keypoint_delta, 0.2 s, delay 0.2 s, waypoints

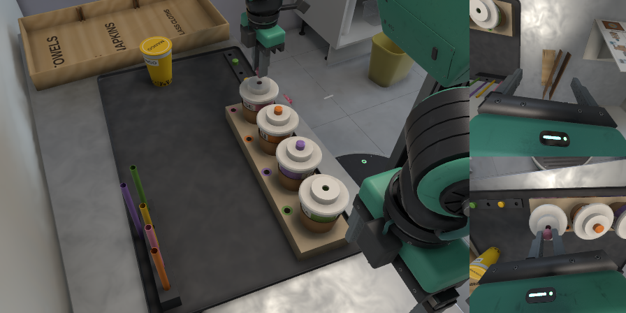R 56 573 759, 0 100 0, 49 0 -87, 18. L 161 422 186, 0 100 1, 35 1 -94, 99. Camera 1516, 0 76 65, 100 1 0

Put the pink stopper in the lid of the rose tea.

R499506498504501495499500505 L500498501500499499500500499
